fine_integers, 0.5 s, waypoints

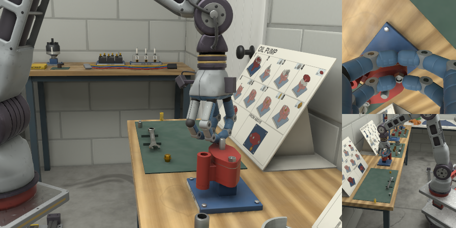R 453 -492 95, -10 -7 -99, 97 -21 -8, 0, tips 19 -7 130, 18 6 130, -18 11 131, -18 -12 131. Camera -215 -723 343, 87 42 -26, 44 -90 2
45307,-49229,9477,-24312,-19724,1942,0,1866,-736,12979,1842,582,12950,-1842,1144,13077,-1842,-1214,13123

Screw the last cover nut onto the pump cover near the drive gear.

46655,-50483,9347,-31622,-4761,1713,0,1865,-652,12893,1842,482,12850,-1842,744,12877,-1842,-601,12928
